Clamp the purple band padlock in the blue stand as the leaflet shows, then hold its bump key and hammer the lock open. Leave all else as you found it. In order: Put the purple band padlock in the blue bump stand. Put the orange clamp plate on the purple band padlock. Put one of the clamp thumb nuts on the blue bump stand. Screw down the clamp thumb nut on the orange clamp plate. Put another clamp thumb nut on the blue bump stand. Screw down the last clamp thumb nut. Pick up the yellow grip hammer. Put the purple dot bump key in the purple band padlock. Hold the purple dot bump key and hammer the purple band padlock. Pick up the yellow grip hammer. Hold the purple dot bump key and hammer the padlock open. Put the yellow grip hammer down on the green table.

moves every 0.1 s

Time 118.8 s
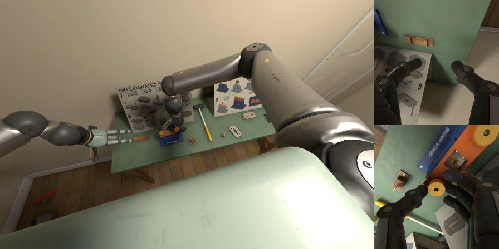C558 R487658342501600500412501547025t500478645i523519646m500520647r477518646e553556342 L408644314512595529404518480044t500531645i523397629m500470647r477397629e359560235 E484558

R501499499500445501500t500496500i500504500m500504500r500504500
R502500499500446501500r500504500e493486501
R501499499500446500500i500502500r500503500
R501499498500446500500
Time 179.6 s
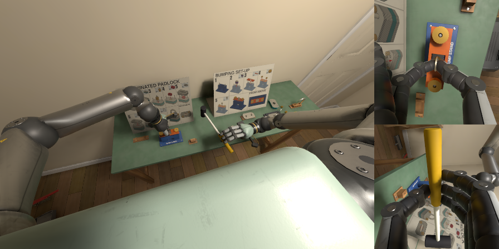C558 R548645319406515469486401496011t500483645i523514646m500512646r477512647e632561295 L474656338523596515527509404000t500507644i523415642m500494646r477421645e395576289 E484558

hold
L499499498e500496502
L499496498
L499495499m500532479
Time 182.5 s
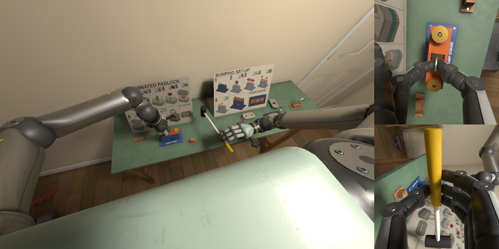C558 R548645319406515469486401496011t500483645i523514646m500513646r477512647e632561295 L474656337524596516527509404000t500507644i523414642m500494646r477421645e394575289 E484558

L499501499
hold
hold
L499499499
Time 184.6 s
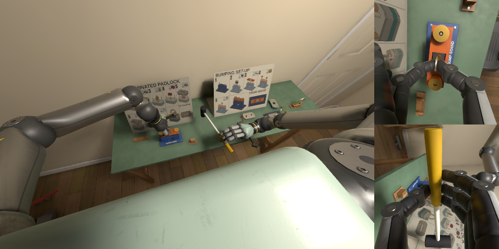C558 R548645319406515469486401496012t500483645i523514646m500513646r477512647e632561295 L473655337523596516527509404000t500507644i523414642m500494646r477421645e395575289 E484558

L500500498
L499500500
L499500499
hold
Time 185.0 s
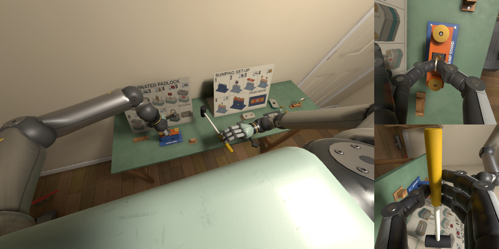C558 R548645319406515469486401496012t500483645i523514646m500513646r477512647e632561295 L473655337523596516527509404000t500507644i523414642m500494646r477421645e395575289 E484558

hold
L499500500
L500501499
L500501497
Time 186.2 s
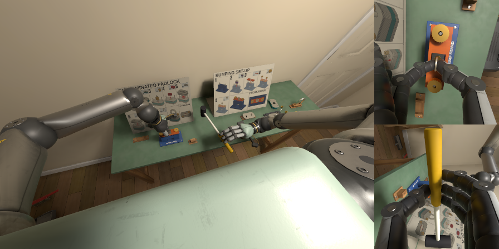C558 R548645319406515469486401496012t500483645i523514646m500513646r477512647e632561295 L473657337523596516527509404000t500507644i523413642m500494646r477421645e395576289 E484558

L500503499
L500503498
hold
hold
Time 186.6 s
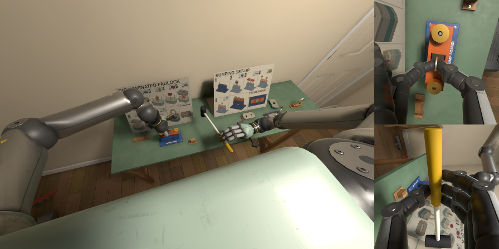C558 R548645319406515469486401496012t500483645i523514646m500513646r477512647e632561295 L473658337523596516527509404000t500507644i523413642m500494646r477421645e395576289 E484558

hold
hold
L499501499
hold
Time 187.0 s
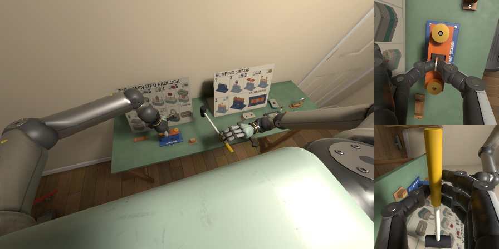C558 R548645319406515469486401496012t500483645i523514646m500513646r477512647e632561295 L473658337523596516527509404000t500507644i523413642m500494646r477421645e395577289 E484558

hold
L500500498
hold
hold
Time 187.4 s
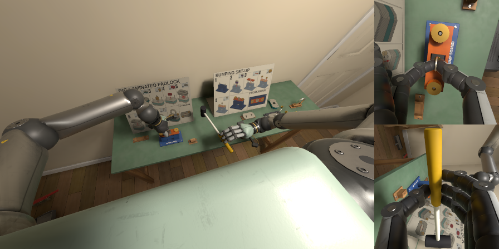C558 R548645319406515469486401496012t500483645i523514646m500513646r477512647e632561295 L473658337523596516527509404000t500507644i523413642m500494646r477421645e395577288 E484558

L500501499
hold
L499501498
hold
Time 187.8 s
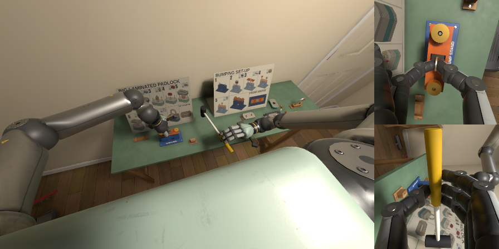C558 R548645319406515469486401496012t500483645i523514646m500513646r477512647e632561295 L473659337523596516527509404000t500507644i523413641m500494646r477421645e395577289 E484558

hold
hold
L500501499
L500502499
hold
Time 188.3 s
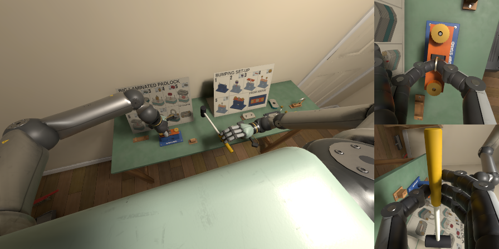C558 R548645319406515469486401496012t500483645i523514646m500513646r477512647e632561295 L473659337523596516527509404000t500507644i523413641m500494646r477421645e395577289 E484558

hold
L499502499
L499503498
hold
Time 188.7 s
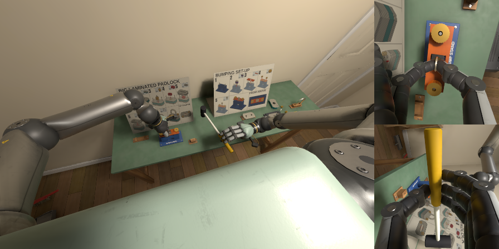C558 R548645319406515469486401496012t500483645i523514646m500513646r477512647e632561295 L473659337523596516527509404000t500507644i523413641m500494646r477421645e395577289 E484558

hold
hold
L500503499
L500504499
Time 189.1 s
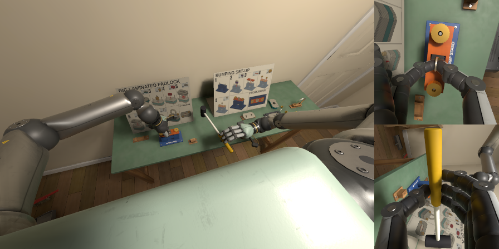C558 R548645319406515469486401496012t500483645i523514646m500513646r477512647e632561295 L474659338523596516527509404000t500507644i523413641m500494645r477421645e395577289 E484558

hold
hold
L499504498
L499505498
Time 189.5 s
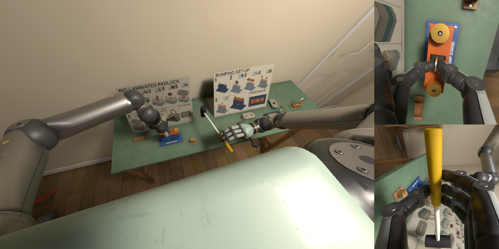C558 R548645319406515469486401496012t500483645i523514646m500513646r477512647e632561295 L473660338523596516527509404000t500507644i523413641m500494646r477421645e395577289 E484558

hold
hold
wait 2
L500502499
L500503499
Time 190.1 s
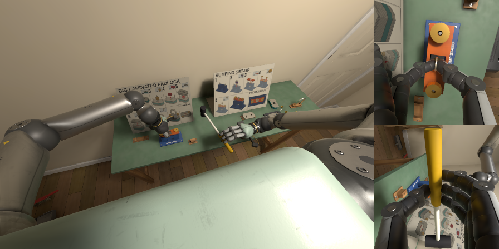C558 R548645319406515469486401496012t500483645i523514646m500513646r477512647e632561295 L473660337523596516527509404000t500507644i523413641m500494645r477421645e395578288 E484558

hold
hold
L499501499
L499499499
hold
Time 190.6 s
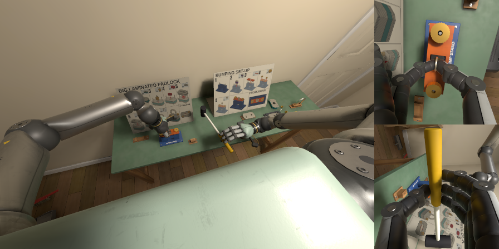C558 R548645319406515469486401496012t500483645i523514646m500513646r477512647e632561295 L473660337523596516527509404000t500507644i523413641m500494646r477421645e395578288 E484558

hold
L500498498
L500497498
L500497499
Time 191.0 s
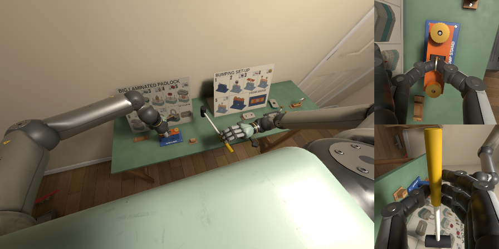C558 R548645319406515469486401496012t500483645i523514646m500513646r477512647e632561295 L473660337522596516527509404000t500507644i523413641m500494646r477421645e395578288 E484558

hold
hold
L499496498
L499495499
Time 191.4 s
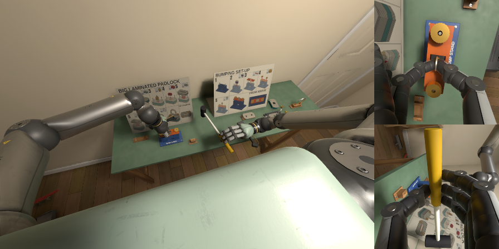C558 R548645319406515469486401496012t500483645i523514646m500513646r477512647e632561295 L473660337522596516527509404000t500507644i523413641m500494646r477421645e395578288 E484558

hold
hold
hold
L500500498
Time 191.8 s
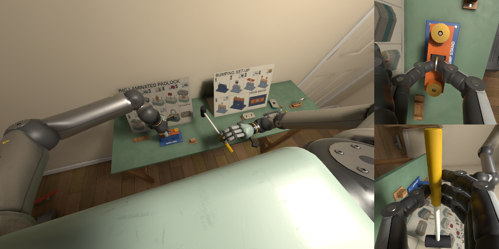C558 R548645319406515469486401496012t500483645i523514646m500513646r477512647e632561295 L473659337523596516527509404000t500507644i523413641m500494646r477421645e395577288 E484558

L500501498
hold
hold
L499502499
L499503499
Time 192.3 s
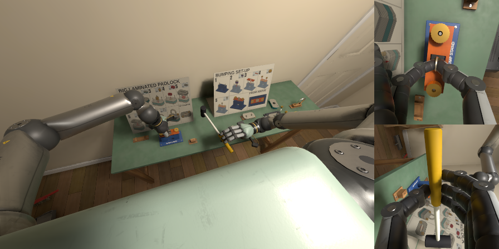C558 R548645319406515469486401496012t500483645i523514646m500513646r477512647e632561295 L473660337523596516527509404000t500507644i523413641m500494646r477421645e395578288 E484558

L499503498
hold
hold
hold
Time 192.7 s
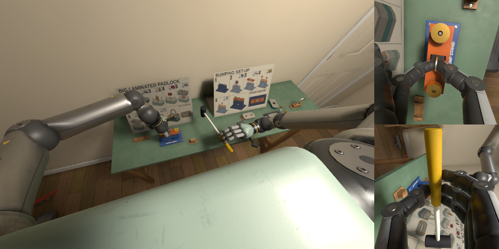C558 R548645319406515469486401496012t500483645i523514646m500513646r477512647e632561295 L473660337523596516527509404000t500507644i523413641m500494646r477421645e395578288 E484558

L500503498
L500504498
L499504498
hold
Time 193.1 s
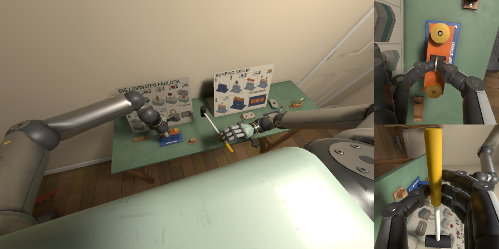C558 R548645319406515469486401496012t500483645i523514646m500513646r477512647e632561295 L473660338523596516527509404000t500507644i523413641m500494645r477421645e395578288 E484558

hold
L500500499
Rt500524488i500490496m500483491r500494498 L500498498e502496503
hold
hold
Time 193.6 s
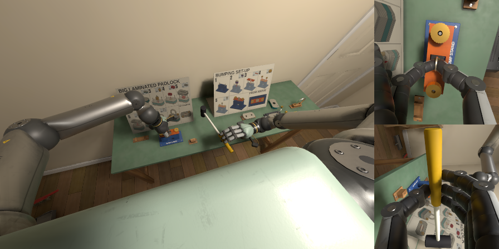C558 R548645319406515469486401496011t500483645i523514646m500513646r477512647e632561295 L474660337522596516527509404000t500507644i523413641m500494646r477421645e395577288 E484558

L499498498
hold
hold
L500499499
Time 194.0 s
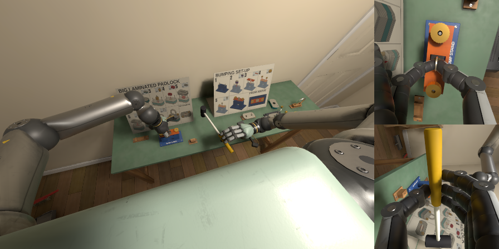C558 R548645319406515469486401496011t500483645i523514646m500513646r477512647e632561295 L473660337523596516527509404000t500507644i523413641m500494646r477421645e395577288 E484558

L500500499
hold
hold
L499499498
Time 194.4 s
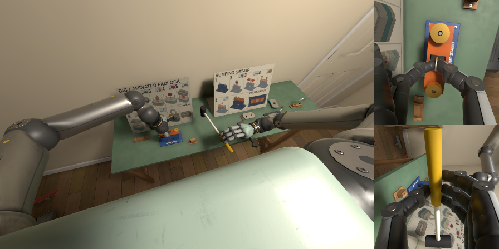C558 R548645319406515469486401496011t500483645i523514646m500513646r477512647e632561295 L474660337523596516527509404000t500507644i523413641m500494646r477421645e395577289 E484558

L499498498
hold
hold
L500497499
hold
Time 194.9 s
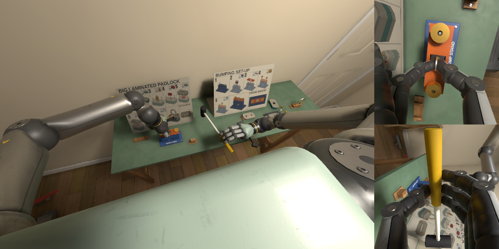C558 R548645319406515469486401496011t500483645i523514646m500513646r477512647e632561295 L473660337522596516527509404000t500507644i523413641m500494646r477421645e395577288 E484558

hold
L499496498
L499495498
hold
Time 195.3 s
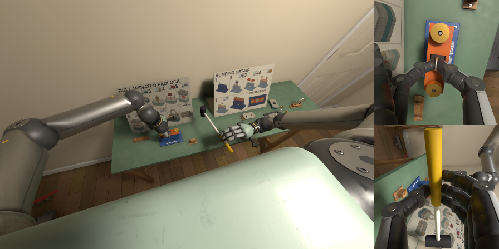C558 R548645319406515469486401496011t500483645i523514646m500513646r477512647e632561294 L473660337523596516527509404000t500507644i523413641m500494646r477421645e395577288 E484558

hold
hold
L500496499
hold
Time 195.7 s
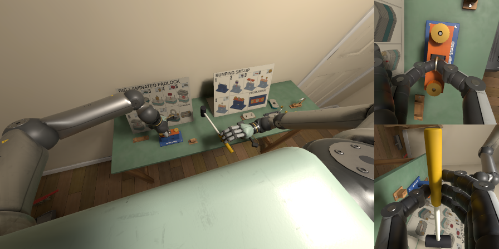C558 R548645319406515469486401496011t500483645i523514646m500513646r477512647e632561295 L474659337523596516527509404000t500507644i523413641m500494646r477421645e395577288 E484558

L500496498
L499498498
hold
hold
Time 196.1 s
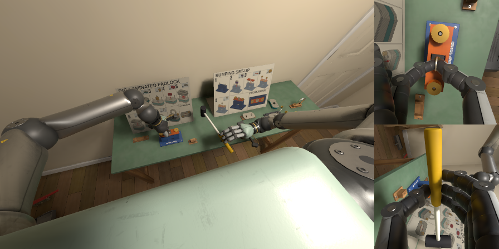C558 R548645319406515469486401496011t500483645i523514646m500513646r477512647e632561295 L473658337523596516527509404000t500507644i523413641m500494646r477421645e395576289 E484558

L499497498
L499495498
hold
L500497499
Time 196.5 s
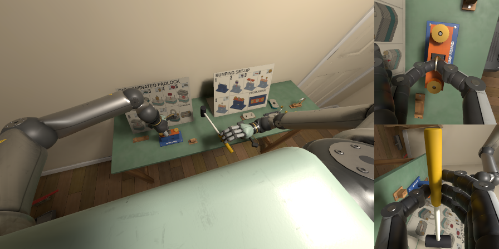C558 R548645319406515469486401496011t500483645i523514646m500513646r477512647e632561295 L473657337523596516527509404000t500507644i523413641m500494646r477421645e395576289 E484558

hold
hold
L499503498
L499505498
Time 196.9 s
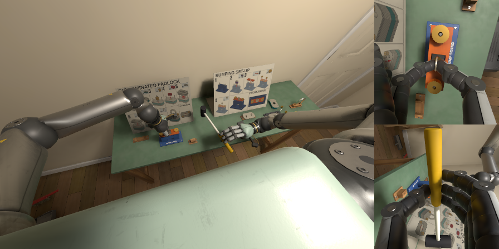C558 R548645319406515469486401496011t500483645i523514646m500513646r477512647e632561295 L474658337523596516527509404000t500507644i523413641m500494646r477421645e395576289 E484558

L499505498
hold
hold
hold
L499501498
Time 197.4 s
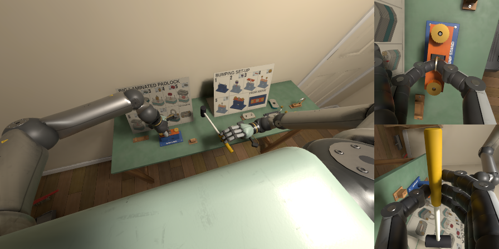C558 R548645319406515469486401496011t500483645i523514646m500513646r477512647e632561295 L473659337523596516527509404000t500507644i523413641m500494646r477421645e395577289 E484558

L499502499
hold
hold
L500502498
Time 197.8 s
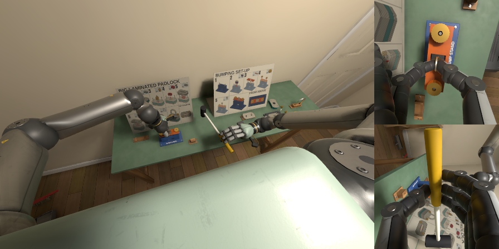C558 R548645319406515469486401496011t500483645i523514646m500513646r477512647e632561295 L473659337523596516527509404000t500507644i523413641m500494646r477421645e395577289 E484558

L500503498
hold
L499503499
hold
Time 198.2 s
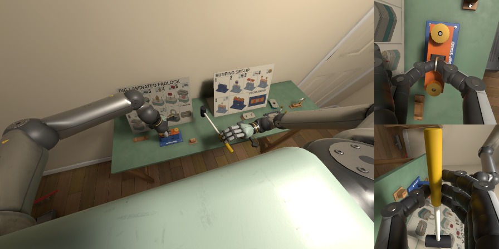C558 R548645319406515469486401496011t500483645i523514646m500513646r477512647e632561295 L473659338523596516527509404000t500507644i523413641m500494646r477421645e395577289 E484558

hold
R499499499 L499503498
L499504498
hold
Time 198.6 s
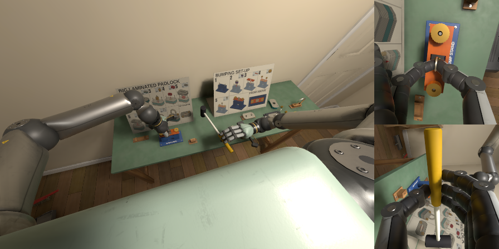C558 R548645319406515469486401496011t500483645i523514646m500513646r477512647e632561295 L473660338523596516527509404000t500507644i523413641m500494646r477421645e395577289 E484558

hold
hold
hold
L500502499
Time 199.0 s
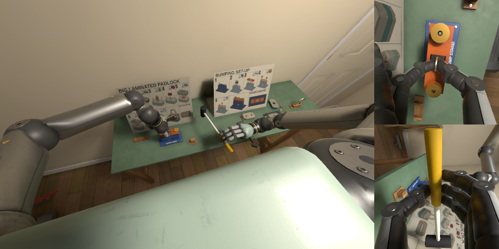C558 R548645319406515469486401496011t500483645i523514646m500513646r477512647e632561295 L473660337523596516527509404000t500507644i523413641m500494646r477421645e395577288 E484558

L500503499
hold
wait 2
L499503498
L499504498
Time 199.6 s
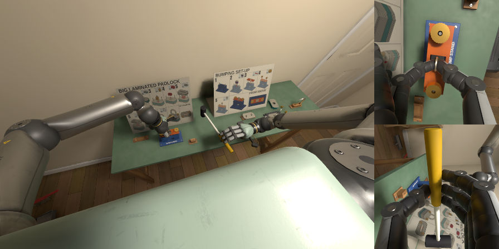C558 R548645319406515469486401496011t500483645i523514646m500513646r477512647e632561295 L473661338523596516527509404000t500507644i523413641m500494646r477421645e395578289 E484558

hold
hold
L500501498
L500499498
L500499499
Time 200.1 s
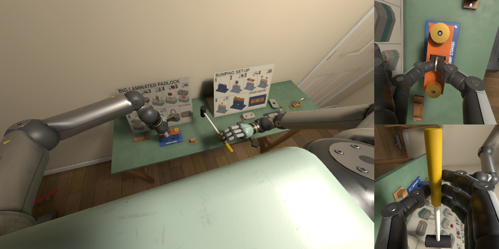C558 R548645319406515469486401496011t500483645i523514646m500513646r477512647e632561295 L473660337523596516527509404000t500507644i523413641m500494646r477421645e395578288 E484558

hold
hold
L499499499501500497500
L498500499502500492500
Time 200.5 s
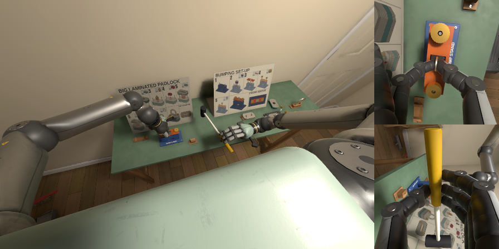C558 R548645319406515469486401496011t500483645i523514646m500513646r477512647e632561295 L473660337526595516527509404000t500507644i523413641m500494646r477421645e394578287 E484558

Ri500491497m500483493 L497500498503500486500
L497501498505500480500
L496502498506500475500e468516457
L496502498507500472500
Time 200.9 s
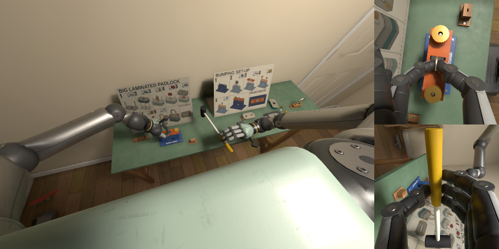C558 R548645319406515469486401496012t500484645i523514646m500513646r477512647e632561295 L473661337553582522530507405000t500507644i523413641m500494646r477421645e383584273 E484558

L496502498508500470500
L496503498508500469500
L496503499508500472500
L497502499507499476500
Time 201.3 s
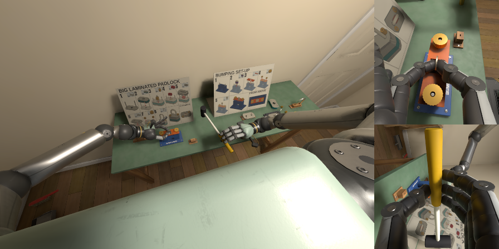C558 R548645319406515469486401496012t500484645i523514646m500513646r477512647e632561295 L473661337581550530532504405000t500507644i523413641m500494646r477421645e377593257 E484558

L498502499505499483500
L498501499503500489500
L499500499501500495500
hold
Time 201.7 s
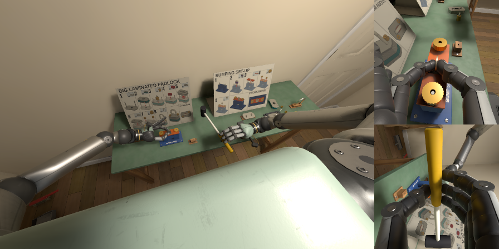C558 R548645319406515469486401496012t500484645i523514646m500513646r477512647e632561295 L472661337587537532533503406000t500507644i523413641m500494646r477421645e378598253 E484558

hold
R491498493501500501500
R482498488502501502500
R475497483503501503500
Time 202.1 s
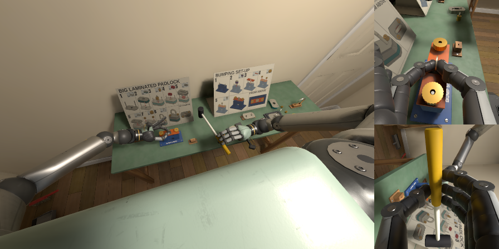C558 R543645316405513470488401495012t500484645i523514646m500513646r477512647e632562295 L472661337587538532533503406000t500507644i523413641m500494646r477421645e378598253 E484558

R470496480503501504500
R465495477503502505500
R460495474502503505500e494508508
R459496473502503505500e492511510
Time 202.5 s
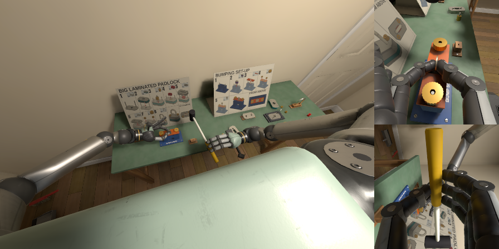C558 R528643306404508473494400492012t500484645i523514646m500513646r477512647e631565297 L472662337587538532533503406000t500507644i523413641m500494646r477421645e378598253 E484558

R459495473503503505500
R459495472503503505500
R461495475503503505500
R465498479
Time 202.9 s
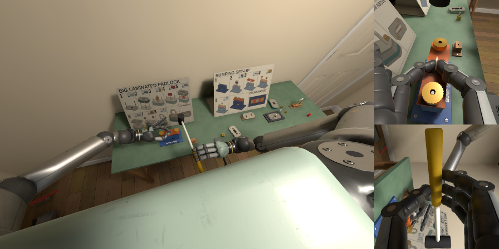C558 R510642295403501477501401489012t500484645i523514646m500513646r477513647e627572300 L473662337587538532533503406000t500507644i523413641m500494646r477421645e378598253 E484558

R468501484501502502500
R471502489
R476503492e485514512
R481503495
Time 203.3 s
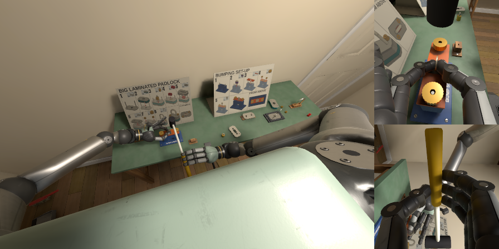C558 R499643291402500479502401489012t500484645i523514646m500513646r477512647e621580305 L473661337587538532533503406000t500507644i523413641m500494646r477421645e379598253 E484558

R485503496
R492501497
hold
R500499499
Ri500489496m500482491
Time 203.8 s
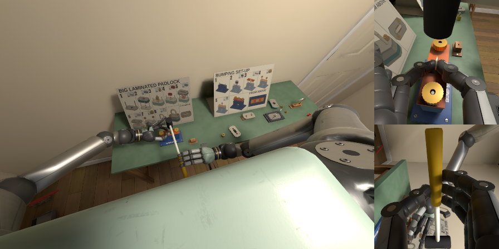C558 R496644291402500479502401489011t500484645i523514646m500513646r477512647e618582306 L473661337587538532533503406000t500507644i523413641m500494646r477421645e378598253 E484558

hold
hold
R497482493507499503500 L499500500500508500500
R495465489514499505500 L499500502500515500500
R495458492516499505500 L499500501500512499500
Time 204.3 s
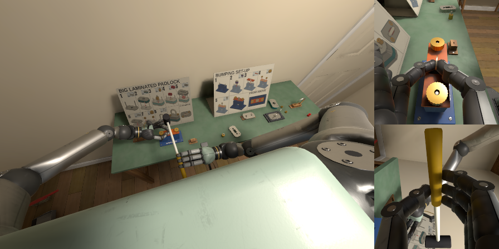C558 R495634288403499478507403477011t500484645i523514646m500513646r477512647e620579306 L473661338591537520520503402000t500507644i523413641m500494646r477421645e380596259 E484558

R498461497514499505500
R499475498508499503500
R499498499501500501500 L499499499
R500545503486500496500e482524510 Le500497503
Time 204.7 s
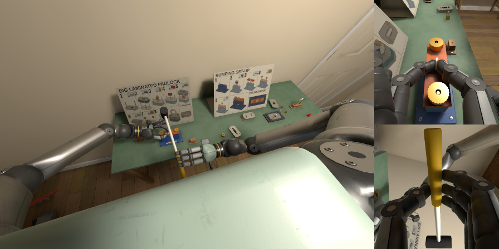C558 R494629288403498477509405471011t500484645i523514646m500513646r477513647e623575305 L472661338591537518519503402000t500507644i523413641m500494646r477421645e381595261 E484558

R500589505471500490500e466547512 L499500499500500500500
R500593504470500489500e465552504
R500515498495500498500e494509500 L499499499
R500434493522501507500i500493498r500487496e524462499
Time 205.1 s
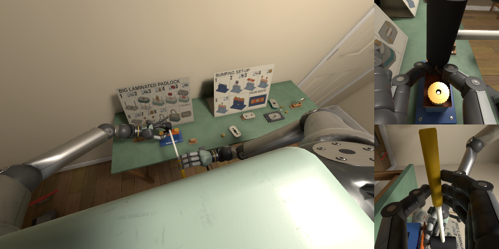C558 R494648289403500477502400492011t500484645i523514646m500513646r477513647e613589307 L473661337591537518519502402000t500507644i523413641m500494646r477421645e381594261 E484558

R500426492524501507500
R501489495503500501500i500488495m500483492r500494498
R501531498490499497500
R500525500492499498500
